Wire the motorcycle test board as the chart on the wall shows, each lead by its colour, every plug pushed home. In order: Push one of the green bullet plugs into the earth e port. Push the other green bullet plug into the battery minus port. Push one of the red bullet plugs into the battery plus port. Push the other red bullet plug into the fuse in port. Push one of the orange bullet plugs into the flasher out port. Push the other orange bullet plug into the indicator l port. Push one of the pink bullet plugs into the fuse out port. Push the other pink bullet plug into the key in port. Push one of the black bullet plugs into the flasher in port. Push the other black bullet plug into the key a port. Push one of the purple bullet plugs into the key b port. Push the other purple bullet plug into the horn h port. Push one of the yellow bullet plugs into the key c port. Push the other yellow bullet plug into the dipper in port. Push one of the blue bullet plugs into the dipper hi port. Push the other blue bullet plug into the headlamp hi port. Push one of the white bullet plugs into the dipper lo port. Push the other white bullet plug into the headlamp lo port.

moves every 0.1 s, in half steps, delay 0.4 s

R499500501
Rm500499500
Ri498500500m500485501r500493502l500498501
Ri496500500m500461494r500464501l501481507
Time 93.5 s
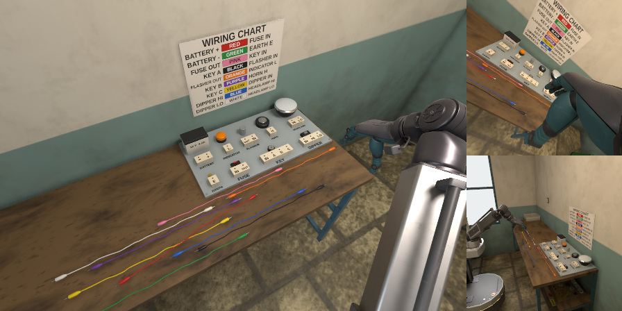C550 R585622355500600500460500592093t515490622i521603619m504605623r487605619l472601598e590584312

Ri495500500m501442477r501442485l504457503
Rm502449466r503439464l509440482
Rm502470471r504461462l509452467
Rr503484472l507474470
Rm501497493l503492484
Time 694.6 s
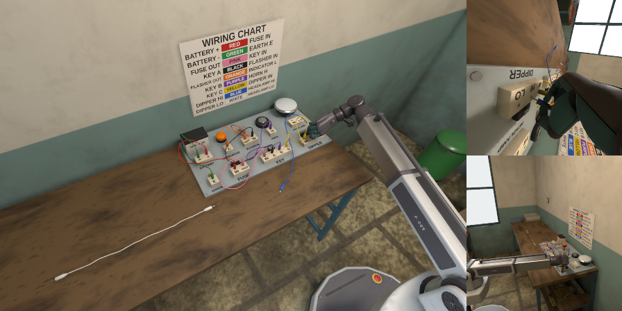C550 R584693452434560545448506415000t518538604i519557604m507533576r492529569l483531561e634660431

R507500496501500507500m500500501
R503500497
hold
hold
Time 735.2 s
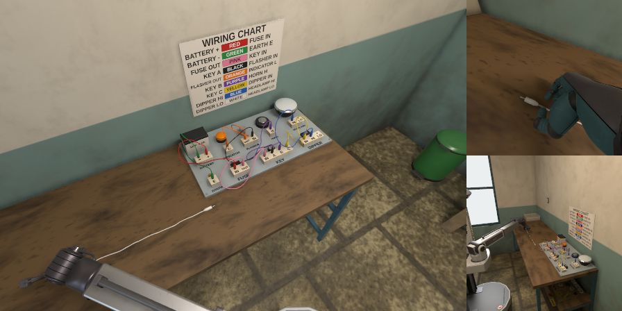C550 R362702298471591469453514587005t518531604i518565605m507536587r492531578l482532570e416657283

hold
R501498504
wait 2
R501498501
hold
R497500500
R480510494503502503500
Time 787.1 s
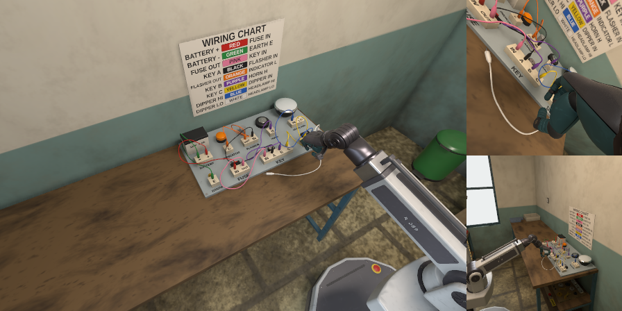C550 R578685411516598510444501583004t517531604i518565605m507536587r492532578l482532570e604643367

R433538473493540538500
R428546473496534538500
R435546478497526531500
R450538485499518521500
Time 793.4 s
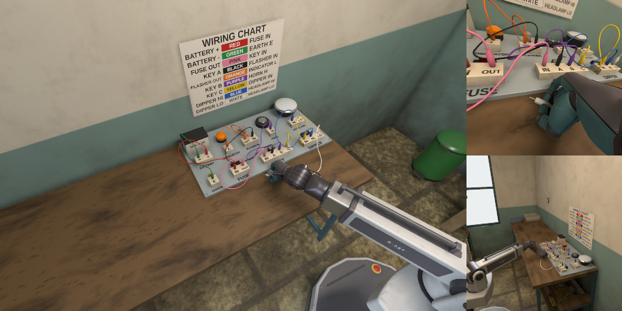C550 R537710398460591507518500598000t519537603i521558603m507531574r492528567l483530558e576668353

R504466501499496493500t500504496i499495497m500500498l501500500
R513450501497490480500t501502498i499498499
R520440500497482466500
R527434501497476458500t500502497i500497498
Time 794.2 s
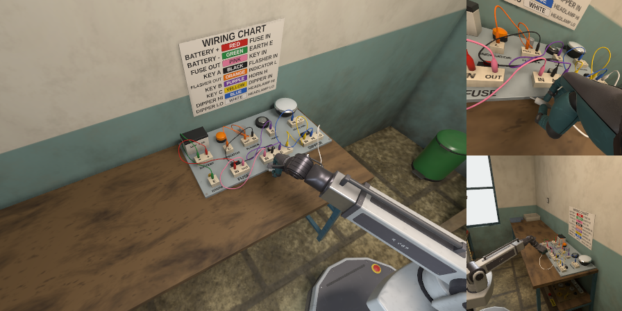C550 R541698398477597502508499600000t519537604i519558603m507532569r492528564l483531556e574657355

R551450531506452472500t500507495i502492495
R554454534508452475500
R554456537511452477500t500510494i502490494
R554458537513450479500
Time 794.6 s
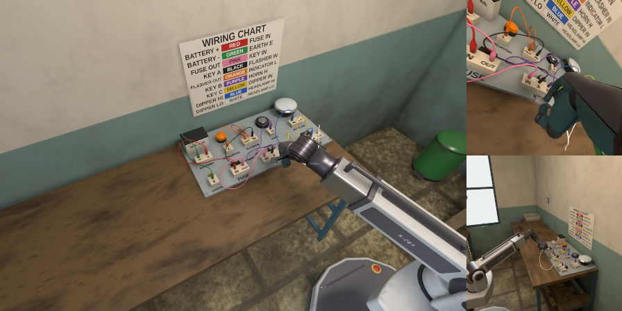C550 R550684400507600501482500598000t519537603i519558603m507532569r492529564l483531556e573643358

R552458538513450482500
R555460544514448483500
R557464551514448486500
R558470558514448489500
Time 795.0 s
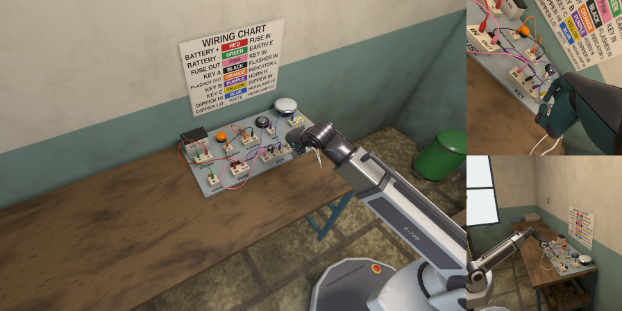C550 R561674407522597514448500586000t519537603i520557603m507532569r492529564l483531556e583635363

R558472564514448491500
R558474569516446493500
R560476573514446494500t501511493i501491496
R557478576513446496500
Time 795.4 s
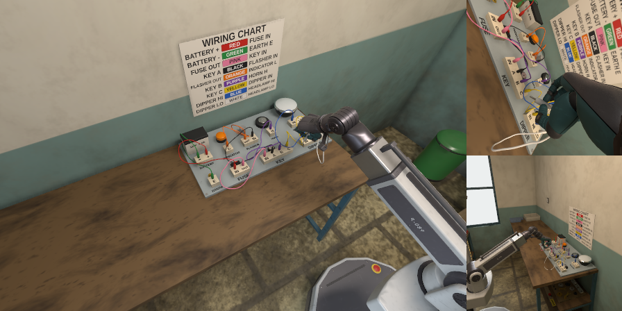C550 R573665417524591533420500560000t519537604i520556603m507532569r492529564l483531556e598629369

R551480579514446497500
R541486586516446499500
R530492598514446500500
R514498610513448501500
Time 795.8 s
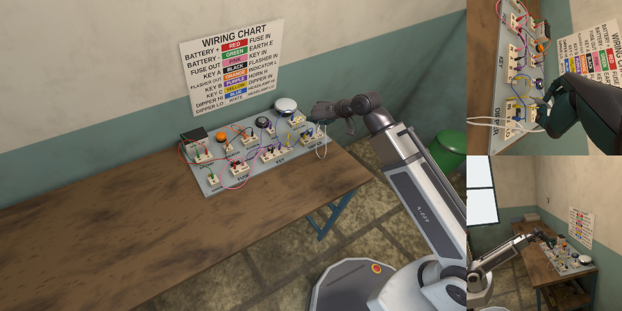C550 R585659433512586549403500524000t519537604i521556603m507532569r492529564l483531556e615626382

R502506617511448503500
R488520615510450504500
R473536609510452504500t501512492
R456556592510456504500
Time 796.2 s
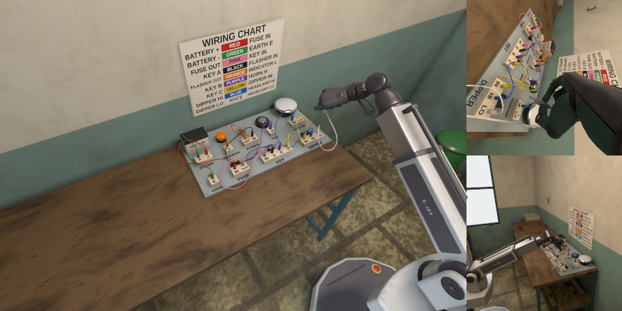C550 R592656449493581558401500489000t519537604i521556604m507532569r492529564l483531556e629624405

R448574578507462504500
R448586561504470504500
R456590547504476504500
R473584527503486503500
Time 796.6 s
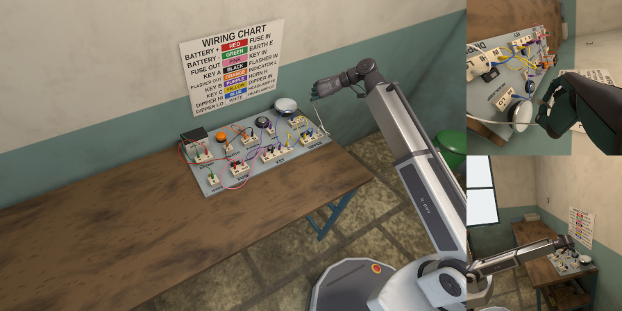C550 R588662476467575557414500449000t519537604i521556604m507532569r492529564l483531556e632628437

R490572507
R499548499
R500524500t501509493i499495497
R501514501t501505495i499497498
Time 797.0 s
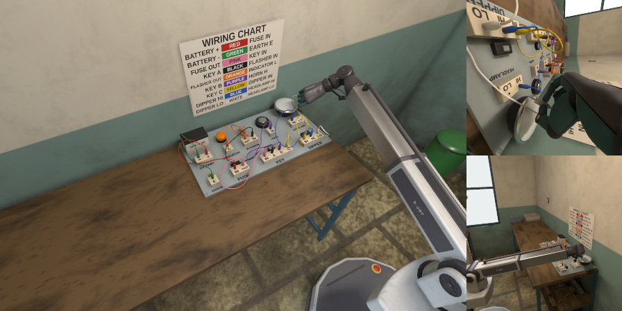C550 R577680488453572551427500432000t519537604i521556604m507532569r492529564l483531556e625644459

R500510500
R501506499t500505496
Rm500500501
hold
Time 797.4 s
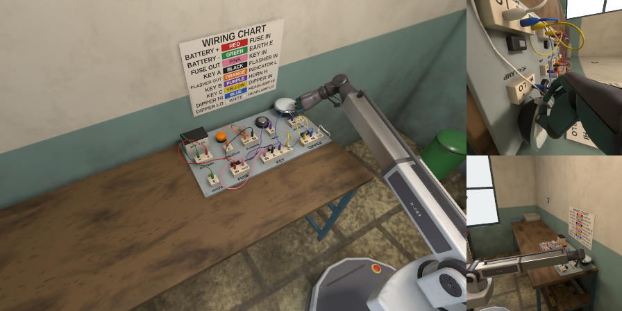C550 R576689488452572550427500432000t519538604i520557604m507532569r492529564l483531556e624653460

hold
hold
hold
R500498500
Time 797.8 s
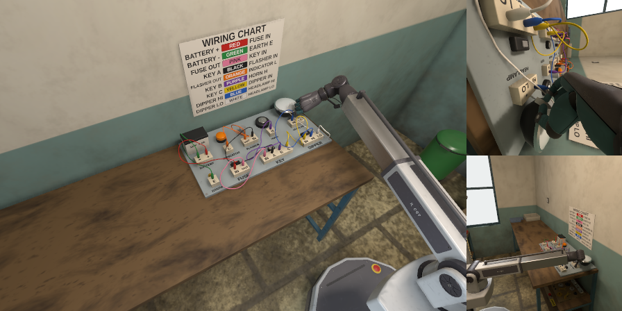C550 R577690488452572550427500432000t519538603i519558604m507532570r492529564l483531556e624655460

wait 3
R499502499513500507500
R496506499524500516500
R496506496528498517500
R496506496527498516500
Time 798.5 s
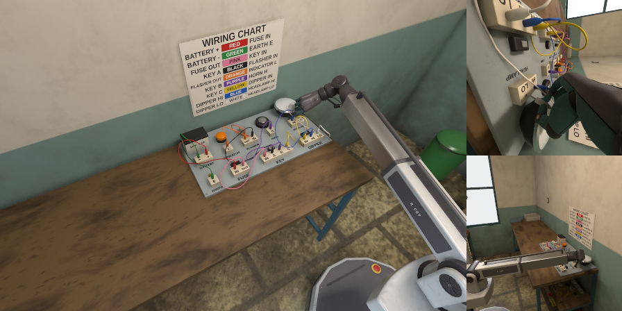C550 R576690488453572550427500432000t519538603i519558604m507532570r492529564l483531556e624655460

R497508497517500511500
R499508501
R500506503
hold
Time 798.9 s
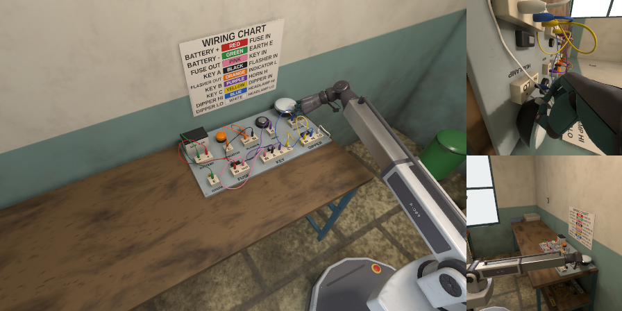C550 R575690488447560559427503431000t519538603i519558604m507532570r492529564l483531556e626659455

hold
Rt501506496i501494497
Rt501507496i501493497
Rt501508495i502492496
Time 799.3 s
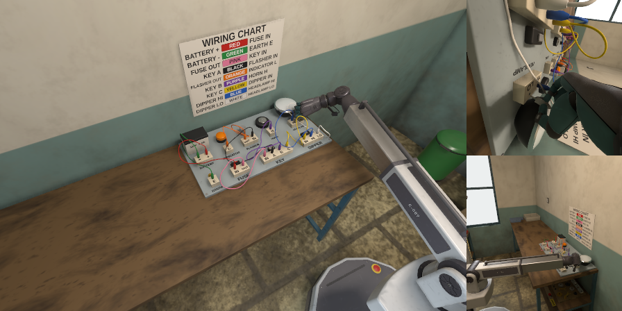C550 R575691488444553564427505432000t519538603i519558604m507532570r492529564l483531556e627663452

Rt501509494
Rt501510493i502491495
Rt501511493
hold
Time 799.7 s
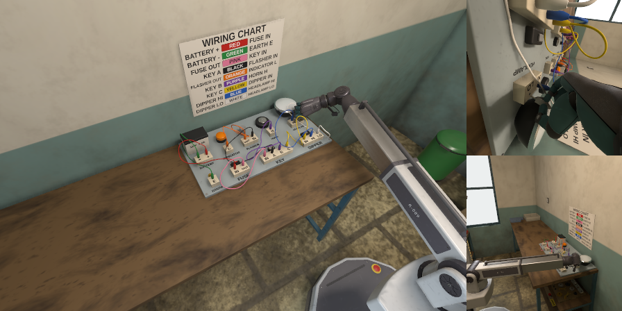C550 R575691488444553564427505432000t519538603i519557604m507532570r492529564l483531556e627663452

R500504500
hold
hold
R501504501
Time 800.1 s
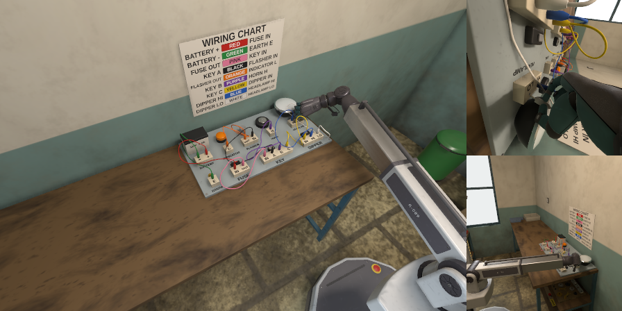C550 R575691488444553564427505432000t519537604i522557604m507532570r492529564l483531556e627663452

hold
hold
R503500500497500503500
R504498499496500504500t502509493i499493496
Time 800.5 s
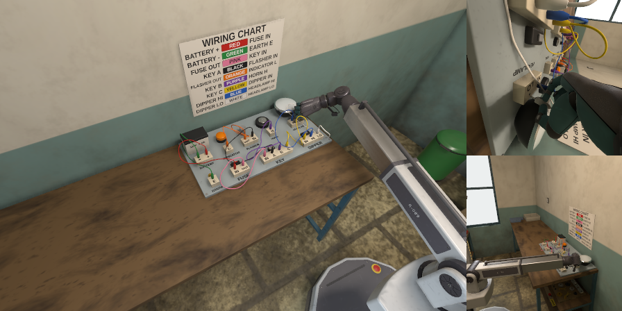C550 R575692488444553564427505432000t519538604i522557604m507532570r492529564l483531556e627663452

R506498497t501508494i498494497
R506498497499500501500t500505496i498496498m500500499
R504500499t499502498i499498499m500501501l501500502
R503502500m500501504r500500501l501500504
